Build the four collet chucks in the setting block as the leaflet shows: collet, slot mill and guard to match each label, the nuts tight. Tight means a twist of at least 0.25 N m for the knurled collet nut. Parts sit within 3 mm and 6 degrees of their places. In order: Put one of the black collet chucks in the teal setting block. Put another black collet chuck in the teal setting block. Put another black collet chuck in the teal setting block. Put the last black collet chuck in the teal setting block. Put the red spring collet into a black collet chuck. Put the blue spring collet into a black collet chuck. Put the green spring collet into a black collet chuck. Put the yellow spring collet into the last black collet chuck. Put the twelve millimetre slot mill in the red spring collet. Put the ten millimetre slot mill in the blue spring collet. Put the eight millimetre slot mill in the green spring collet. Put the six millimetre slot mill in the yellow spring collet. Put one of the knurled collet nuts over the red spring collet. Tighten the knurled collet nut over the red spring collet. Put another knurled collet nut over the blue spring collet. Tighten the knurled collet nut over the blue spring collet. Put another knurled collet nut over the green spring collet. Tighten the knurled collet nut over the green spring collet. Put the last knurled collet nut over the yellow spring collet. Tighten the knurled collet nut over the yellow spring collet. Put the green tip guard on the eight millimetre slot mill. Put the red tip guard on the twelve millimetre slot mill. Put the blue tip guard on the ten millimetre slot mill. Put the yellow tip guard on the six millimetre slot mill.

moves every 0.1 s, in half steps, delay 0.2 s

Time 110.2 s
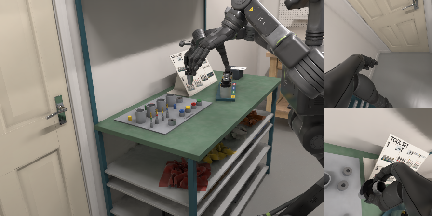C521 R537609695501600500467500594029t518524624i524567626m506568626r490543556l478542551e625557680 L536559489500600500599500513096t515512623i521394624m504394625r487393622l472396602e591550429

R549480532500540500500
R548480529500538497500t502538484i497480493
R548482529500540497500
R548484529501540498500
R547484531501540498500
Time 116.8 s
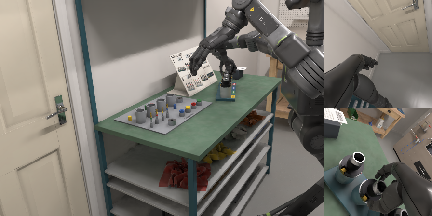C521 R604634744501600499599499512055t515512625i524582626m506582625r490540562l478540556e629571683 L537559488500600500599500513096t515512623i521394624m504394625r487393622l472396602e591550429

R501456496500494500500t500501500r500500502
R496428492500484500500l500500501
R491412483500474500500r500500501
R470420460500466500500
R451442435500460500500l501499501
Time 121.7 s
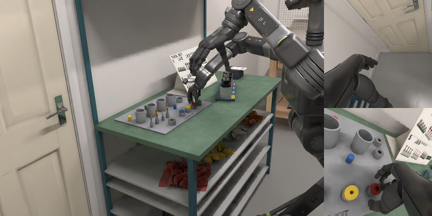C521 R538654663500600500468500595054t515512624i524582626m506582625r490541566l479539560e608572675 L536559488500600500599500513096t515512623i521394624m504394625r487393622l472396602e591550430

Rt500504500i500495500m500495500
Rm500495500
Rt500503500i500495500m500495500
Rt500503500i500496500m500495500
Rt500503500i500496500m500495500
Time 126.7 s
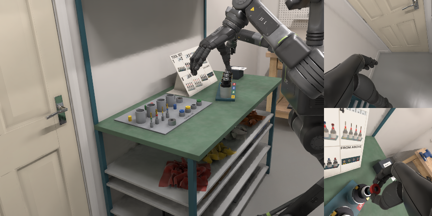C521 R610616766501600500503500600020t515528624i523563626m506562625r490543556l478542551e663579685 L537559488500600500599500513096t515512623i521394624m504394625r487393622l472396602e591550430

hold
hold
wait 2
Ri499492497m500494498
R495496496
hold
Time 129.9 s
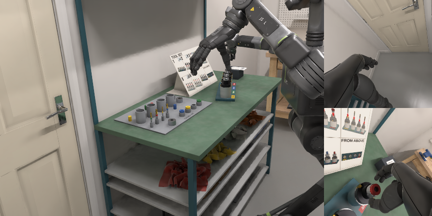C521 R609626766504600502503498600047t515516624i524577625m506579625r490541562l479540556e664580685 L537559488500600500599500513096t515512623i521394624m504394625r487393622l472396602e591550430

R496468495
R484458478500498500500r500499501l500500501
R463460447500494500500r500499501
R445476420500490500500r500499501
R436496409498488499500r500500501e505508496
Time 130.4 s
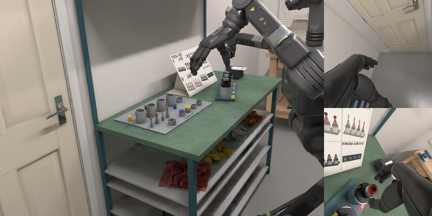C521 R608620764503600502502498600046t515516624i524577625m506577625r490541565l478539559e664580685 L537559488500600500599500513096t515512623i521394624m504394625r487393622l472396602e591550430

R434514405498488499500e501510498
R430518404499488502500
R433522404497486500500
R433520404497484500500
R433520404497484500500
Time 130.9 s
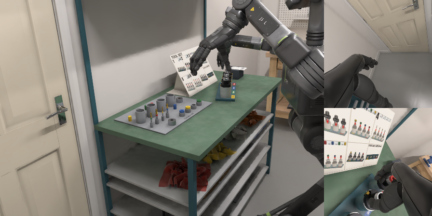C521 R590622738503600503491498600046t515516624i524577625m506577625r490540566l478540559e665581684 L537559488500600500599500513096t515512623i521394624m504394625r487393622l472396602e591550430

R433518404499484502500
R431518402499482502500
R434520402499482502500
R434520402497482500500
R433518404497482500500
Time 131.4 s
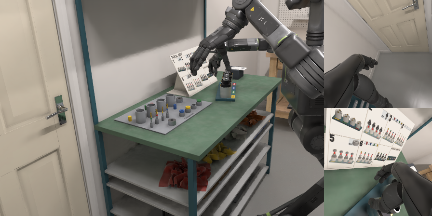C521 R575626717502600503478498597046t515516624i524577625m506577625r490540566l478540559e660578685 L537559488500600500599500513096t515512623i521394624m504394625r487393622l472396602e591550430

R433518404499482502500
R433518404499482502500e432472496
R433518404499482502500e428468493
R433518404499482502500
R434520405498482499500
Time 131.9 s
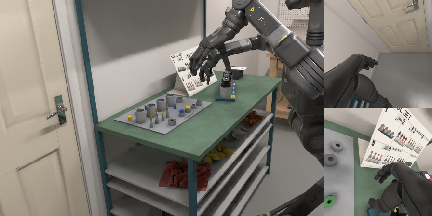C521 R558632693501600502463499593046t515516624i524577625m506577625r490540566l478540559e646573686 L537559488500600500599500513096t515512623i521394624m504394625r487393622l472396602e591550430

R434518405498482499500
R434518405499484502500
R434518405499484502500
R433518404499486502500e411486462
R434518405499486502500
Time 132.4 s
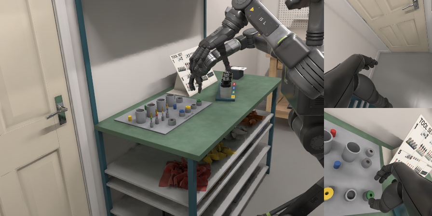C521 R542637669501600501450499586046t515516624i524577625m506577625r490540566l478540559e625567682 L537559488500600500599500513096t515512623i521394624m504394625r487393622l472396602e591550430

R434518405499488502500
R436518406499488502500
R443522414500490500500
R453522429500494500500
R469520454
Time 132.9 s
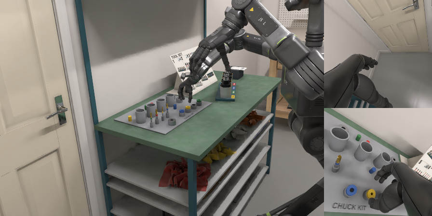C521 R525642645500600500440500580046t515516624i524577625m506577625r490540566l478540559e602566670 L536559488500600500599500513096t515512623i521394624m504394625r487393622l472396602e591550430

R487516478499498502500
R498510493
hold
R502500501
hold
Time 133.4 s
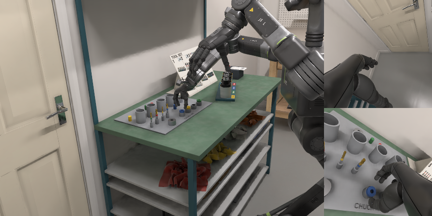C521 R519647637500600500438500579046t515516624i524577625m506577625r490540566l478540559e592568663 L536559488500600500599500513096t515512623i521394624m504394625r487393622l472396602e591550430

hold
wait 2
R503498502
R505498504
R506498502
hold
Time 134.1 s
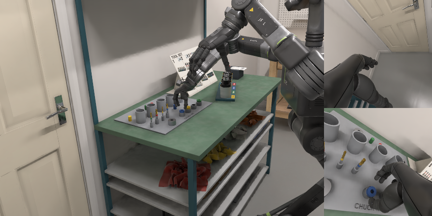C521 R519647637500600500438500579046t515516624i524577625m506577625r490540566l478540559e592568663 L536559488500600500599500513096t515512623i521394624m504394625r487393622l472396602e591550430

hold
hold
R502506501
R502516501
R503526500
R503526500
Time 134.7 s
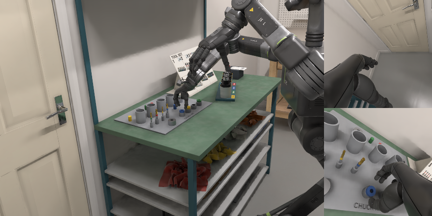C521 R519647637500600500438500579046t515516624i524577625m506577625r490540566l478540559e593569663 L536559488500600500599500513096t515512623i521394624m504394625r487393622l472396602e591550430

R503522500
R502514501
hold
R503500500
hold
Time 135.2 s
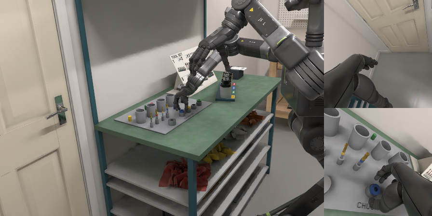C521 R519653637500600500438500579046t515516624i524577625m506577625r490540566l478540559e592572662 L536559488500600500599500513096t515512623i521394624m504394625r487393622l472396602e591550430

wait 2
Rt500505500i500495500m500495500
hold
Rt500505500i500495500m500495500
Rt500504500i500496500m500495500
Rt500504500i500496500m500495500
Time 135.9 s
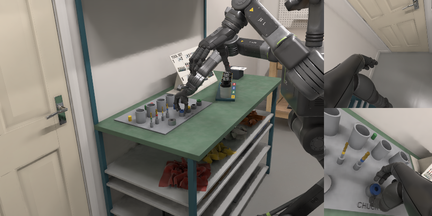C521 R520654637500600500438500579037t515520624i524572625m506573625r490540566l478540559e592572662 L536559488500600500599500513096t515512623i521394624m504394625r487393622l472396602e591550430

Rt500504500i500496500m500495500
Rt500504500i500496500m500495500
Rt500504500i500496500m500495500
Rt500504500i500496500m500495500
Rt500500499i500496500m500499500
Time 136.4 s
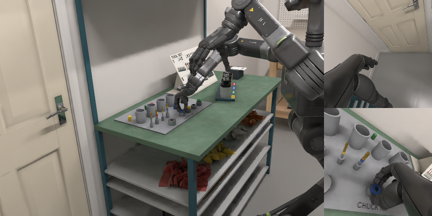C521 R520654637500600500438500579025t515526624i524566625m506565625r490540566l478540559e592572662 L536559488500600500599500513096t515512623i521394624m504394625r487393622l472396602e591550430

R503494500i500496500m500500499
R503486500t500502500i499500500m500498499
R503472500t501509499i499499500m500495499r500500499
R502458501t501513498i499497499m500494499r500500497l501500497
R502456501t501509498i500496499
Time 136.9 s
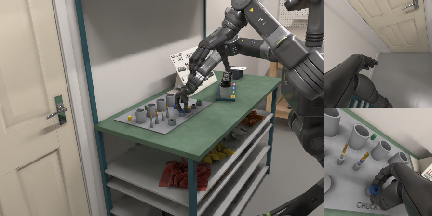C521 R520651637500600500438500579020t515528624i523563625m506563625r490540566l478540559e592571663 L536559488500600500599500513096t515512623i521394624m504394625r487393622l472396602e591551430

R502466501t500507499i500496499m500496499r500500497
R503482500t499495502i501500501m500500501r500500503l500499503
R502492501t499498502i500498501m500497501r500500503
Rt499500502i500497501m500497501
Rt500504500i500495500m500495500
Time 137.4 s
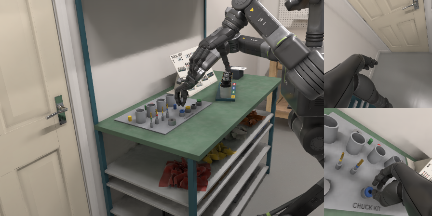C521 R520645637500600500438500579009t515534624i524559626m506558625r490540565l479539559e593568663 L536559488500600500599500513096t515512623i521394624m504394625r487393622l472396602e591550430

Rt500506500i500494500m500495500
Rt500498500i500502500m500504500
R503504500t500491500i500510500m500511500
R501508498500502500500t500485500i500516500m500517500
R501510498t500483500i500518500m500518500
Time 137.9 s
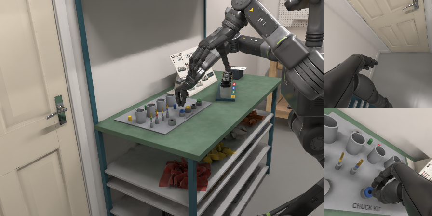C521 R520645637500600500438500579008t515535625i524558626m506558625r490540566l479539560e593568663 L536559488500600500599500513096t515512623i521394624m504394625r487393622l472396602e591550430

R502506501t500486500i500514500m500514500
R502502501
hold
hold
hold
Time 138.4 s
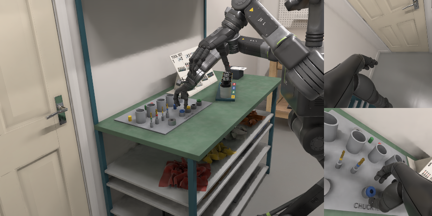C521 R519647637500600500439500579045t515517625i524577626m506577625r490540566l479539560e593569663 L536559488500600500599500513096t515512623i521394624m504394625r487393622l472396602e591550430

hold
R503506500
R504516501
R504526501
R504526501
R503522500
R503514500
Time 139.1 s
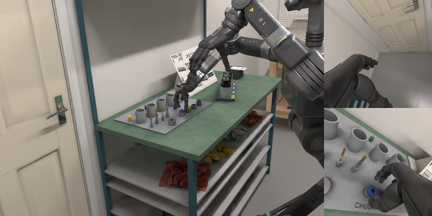C521 R520650637500600500439500579046t515516625i524578626m506578625r490540566l479539560e592570663 L536559488500600500599500513096t515512623i521394624m504394625r487393622l472396602e591550430

hold
R503500500
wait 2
Rt500507500i500494500m500495500
hold
Ri500494500m500495500
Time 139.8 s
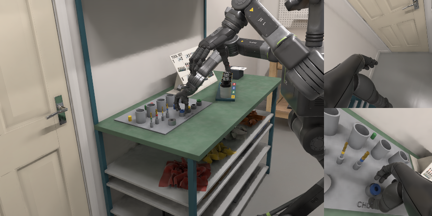C521 R520654637500600500439500579046t515516625i524578626m506578625r490540566l479539560e592572662 L536559488500600500599500513096t515512623i521394624m504394625r487393622l472396602e591550430

Rt500505500i500493500m500495500
Rt500505500i500493500m500495500
Ri500493500m500495500
Rt500505500i500493500m500495500
Rt500505500i500493500m500495500
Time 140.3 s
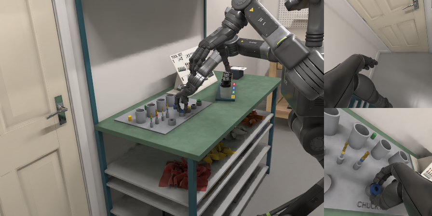C521 R520654637500600500439500579028t515525625i524567626m506569625r490540566l479539560e592572662 L536559488500600500599500513096t515512623i521394624m504394625r487393622l472396602e591550430

Rt500500499i500497499m500495500
Rt500504498i499495498m500499499
R503500500t501511497i499493497m500497498r500500498l500501498
Rt501516496i498491497m500495497r500500497l501500497
R503494500t502517496m500494498l501500497
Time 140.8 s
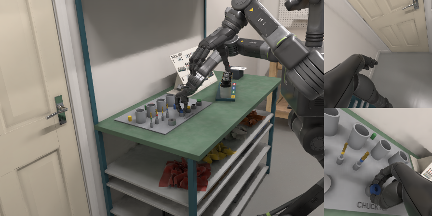C521 R520653637500600500439500579022t515526624i524562626m506564626r490540566l479539560e592572662 L536559488500600500599500513096t515512623i521394624m504394625r487393622l472396602e591550430

R503486500i498491498r500500497l501501497
R503472500t502515496m500493497r500500497l501500497
R502456501i498490497r500500497l500500498
R502454501r500500497l500500498
R500464500
